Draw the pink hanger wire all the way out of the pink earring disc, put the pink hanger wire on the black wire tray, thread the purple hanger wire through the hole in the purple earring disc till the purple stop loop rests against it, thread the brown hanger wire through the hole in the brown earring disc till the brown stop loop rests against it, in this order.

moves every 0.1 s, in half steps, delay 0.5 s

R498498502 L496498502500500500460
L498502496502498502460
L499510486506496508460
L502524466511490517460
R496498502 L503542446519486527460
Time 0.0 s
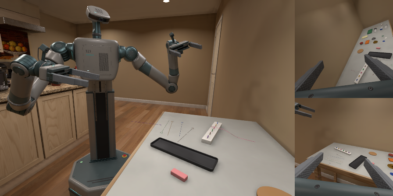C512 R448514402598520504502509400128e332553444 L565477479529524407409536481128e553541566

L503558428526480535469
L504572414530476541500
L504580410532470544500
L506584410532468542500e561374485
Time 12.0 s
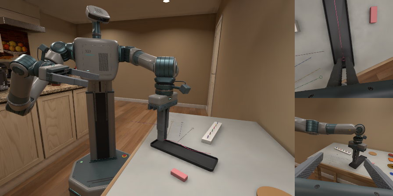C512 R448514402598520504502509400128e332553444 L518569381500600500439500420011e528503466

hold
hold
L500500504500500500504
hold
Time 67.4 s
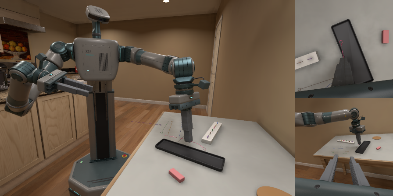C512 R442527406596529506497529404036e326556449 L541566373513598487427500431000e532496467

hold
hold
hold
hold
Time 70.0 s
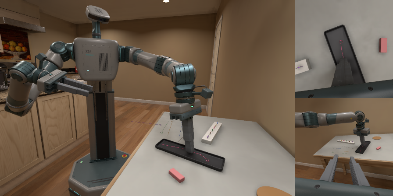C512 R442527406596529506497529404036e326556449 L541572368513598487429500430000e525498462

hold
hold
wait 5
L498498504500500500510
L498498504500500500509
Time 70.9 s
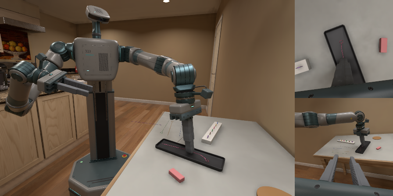C512 R442527406596529506497529404036e326556449 L541572368513598487429500430000e525498462

hold
hold
hold
hold
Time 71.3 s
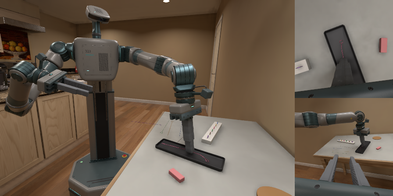C512 R442527406596529506497529404036e326556449 L541572368513598487429500430001e525498462

hold
L498496504500500500509
hold
hold
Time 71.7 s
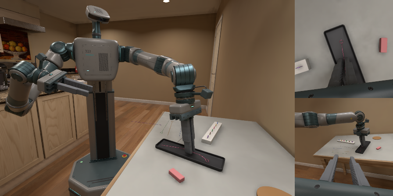C512 R442527406596529506497529404036e326556449 L541572368513598487429500430008e525498462

hold
L500494504
L500482504
L500468504
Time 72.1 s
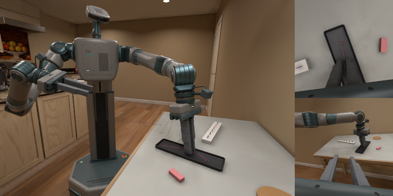C512 R442527406596529506497529404036e326556449 L541572368513598487429500430017e525498462

L498450508500504500500
L495442516502514500500
L490452534506536498500
L485470553510556498500
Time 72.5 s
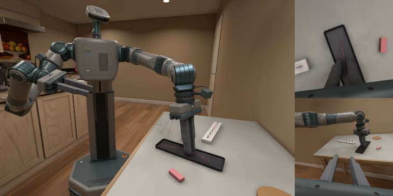C512 R442527406596529506497529404036e326556449 L541571368513598487429500430017e525498462

L479488569514572497500
L478496577516580497500
L476498579516584497500
L476500579516584497500
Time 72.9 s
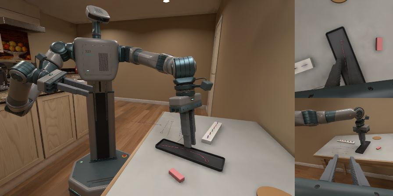C512 R442527406596529506497529404036e326556449 L541564369513598487424501435017e529494464

L474500579516586495500
L474498579514584493500
L474498579514584491500
L476498579513584489500
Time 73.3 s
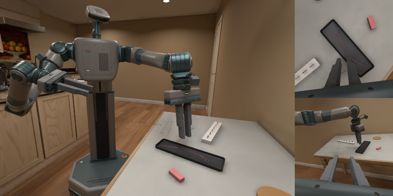C512 R442527406596529506497529404036e326556449 L537562382510599490403507476017e539494473

L476498579511586488500
L476498577509586488500
L476498579509584486500
L476498579507584486500
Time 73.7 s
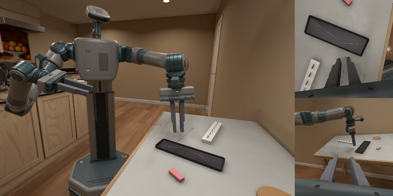C512 R442527406596529506497529404036e326556449 L534562392510599492402512517017e547494480

L476498577505584484500
L476498577503584484500
L476498577501584484500
L476498579499584486500
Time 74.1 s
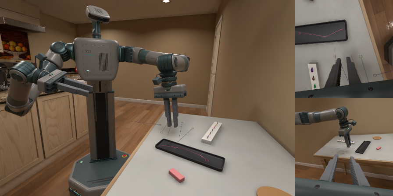C512 R442527406596529506498529404036e326556449 L530562404514599492421516560017e553493489

L476498579497584486500
L476498577497582486500e535488570
L477500571497578488500e533486570
L479500563496568490500
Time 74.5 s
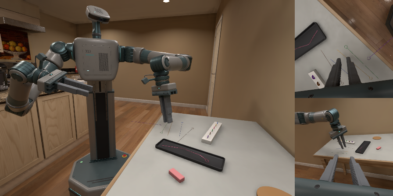C512 R442527406596529506497529404036e326556449 L527562416518597485458521588017e560492498

L484504549496552492500
L488506533498534494500
L493506520
L494504508500508500500
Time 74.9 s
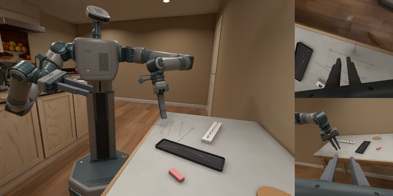C512 R442526406596529506497529404036e326556449 L523562428517595475503525597017e566490510

L496500504500504500500
hold
hold
hold
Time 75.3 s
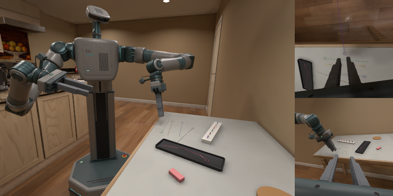C512 R442526406596529506497529404036e326555449 L521563434514594470527525593017e568490517

hold
hold
L498498500
L498498498
hold
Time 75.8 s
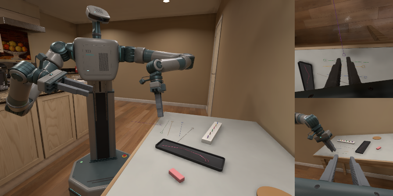C512 R442527406596529506497529404036e326555449 L521564434514594470528525592017e568490517

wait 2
R500498504498500500497
R510504508498502502496
R523514517496502504497
R545528530494504508500
R564542541491506512497
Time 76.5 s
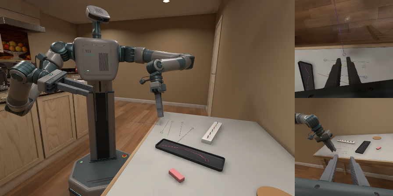C512 R442527406596529506497529404036e326555449 L521564434514594470528525592017e568490517

R584554552489510516500 L500500502504500502500
R595562561487510517497e573534519 L500504500508500504500
R601566565487512517500 L500508498514500507500
R603568565487512519500 L500510496518500507500
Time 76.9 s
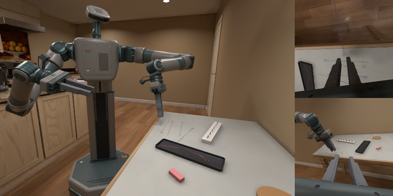C512 R445529408595531505496527404030e328556449 L521564434514594470528525592017e568490517

R605568565485512519500 L500512496522500509500
R605566565485512519500 L500512496522500509500
R603566567485512519500 L500512496522500509500
R603566567487512519497 L500512496522500509500
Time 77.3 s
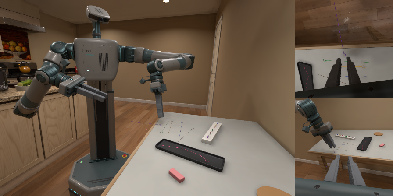C512 R460538417592539498489520403024e337561452 L521565434512596473528523593017e568490516

R601566565487510519500 L500512496522500509500
R597564561487510517500 L500512498522500509500
R580562550489508514500 L498510498518500509500
R562558537492506510500 L498506498514500507500
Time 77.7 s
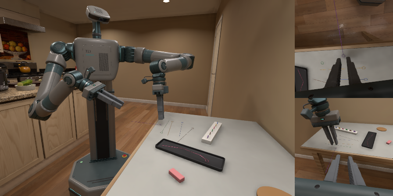C512 R477549427587548489481511402024e353566457 L521567433507599484527513595017e566490512

R541552520
R526546509 L498500500
R516542501 L498498500502500500500
R512540499 L498498502
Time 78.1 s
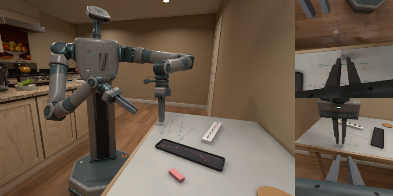C512 R492560436581556481475503403021e369570465 L522569432502600496527503596017e564491507

R510536498 L498498502
R508532498
hold
R502510500
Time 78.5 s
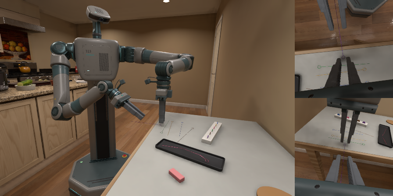C512 R498568438579557478474500404021e372571469 L522570432500600500527500596017e564491505

hold
hold
hold
R498498502500500500497
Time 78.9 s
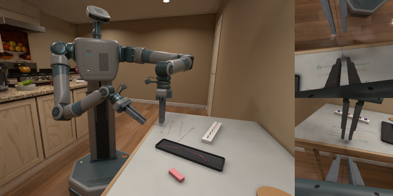C512 R500574438579557478474500404021e372572471 L522570432500600500527500596017e563491505

R498498502500500500496
R498498502500500500497
hold
R498496502500500500497
hold
